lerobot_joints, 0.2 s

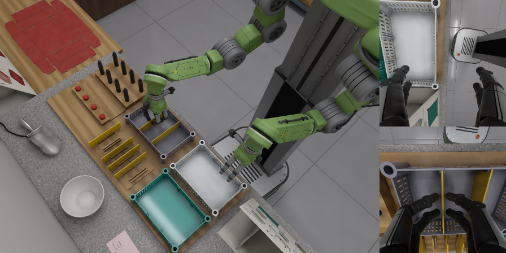R joints 6 -18 68 54 142 121 35, 508 -229 57, 9 5 -99, -13 99 3, 12, tips 18 -14 146, 18 14 146, -18 14 146, -18 -13 146. L joints -11 -51 87 78 64 -148 79, 369 128 133, 1 -6 -100, -99 -13 0, 126, tips 18 74 147, 18 -74 147, -18 -74 147, -18 74 147. Torso joints 838. Base. Camera 822 337 1184, -32 -36 -88, -82 57 6
{"right_j1.pos": 6.1, "right_j2.pos": -18.1, "right_j3.pos": 67.9, "right_j4.pos": 53.5, "right_j5.pos": 141.6, "right_j6.pos": 121.3, "right_j7.pos": 35.5, "right_grip.pos": 9, "right_thumb_x.pos": 18.4, "right_thumb_y.pos": -14.1, "right_thumb_z.pos": 145.8, "right_index_x.pos": 18.4, "right_index_y.pos": 13.7, "right_index_z.pos": 146.1, "right_middle_x.pos": -18.4, "right_middle_y.pos": 13.7, "right_middle_z.pos": 145.8, "right_ring_x.pos": -18.4, "right_ring_y.pos": -13.1, "right_ring_z.pos": 145.7, "left_j1.pos": -10.6, "left_j2.pos": -51.3, "left_j3.pos": 86.9, "left_j4.pos": 78.3, "left_j5.pos": 63.8, "left_j6.pos": -147.7, "left_j7.pos": 79.2, "left_grip.pos": 100, "left_thumb_x.pos": 18.4, "left_thumb_y.pos": 74.0, "left_thumb_z.pos": 146.6, "left_index_x.pos": 18.4, "left_index_y.pos": -74.1, "left_index_z.pos": 146.5, "left_middle_x.pos": -18.4, "left_middle_y.pos": -74.1, "left_middle_z.pos": 146.5, "left_ring_x.pos": -18.4, "left_ring_y.pos": 74.1, "left_ring_z.pos": 146.5, "t1.pos": 837.8, "forward.pos": 0.0, "left.pos": 0.0, "turn_left.pos": 0.0}

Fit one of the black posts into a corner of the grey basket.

{"right_j1.pos": 6.2, "right_j2.pos": -18.2, "right_j3.pos": 68.1, "right_j4.pos": 53.5, "right_j5.pos": 141.4, "right_j6.pos": 121.5, "right_j7.pos": 35.3, "right_grip.pos": 20, "right_thumb_x.pos": 18.4, "right_thumb_y.pos": -21.0, "right_thumb_z.pos": 146.8, "right_index_x.pos": 18.4, "right_index_y.pos": 21.6, "right_index_z.pos": 147.1, "right_middle_x.pos": -18.4, "right_middle_y.pos": 21.5, "right_middle_z.pos": 146.7, "right_ring_x.pos": -18.4, "right_ring_y.pos": -21.1, "right_ring_z.pos": 146.7, "left_j1.pos": -10.6, "left_j2.pos": -51.3, "left_j3.pos": 86.9, "left_j4.pos": 78.3, "left_j5.pos": 63.7, "left_j6.pos": -147.7, "left_j7.pos": 79.2, "left_grip.pos": 100, "left_thumb_x.pos": 18.4, "left_thumb_y.pos": 74.0, "left_thumb_z.pos": 146.6, "left_index_x.pos": 18.4, "left_index_y.pos": -74.1, "left_index_z.pos": 146.5, "left_middle_x.pos": -18.4, "left_middle_y.pos": -74.1, "left_middle_z.pos": 146.5, "left_ring_x.pos": -18.4, "left_ring_y.pos": 74.1, "left_ring_z.pos": 146.5, "t1.pos": 837.8, "forward.pos": 0.0, "left.pos": 0.0, "turn_left.pos": 0.0}
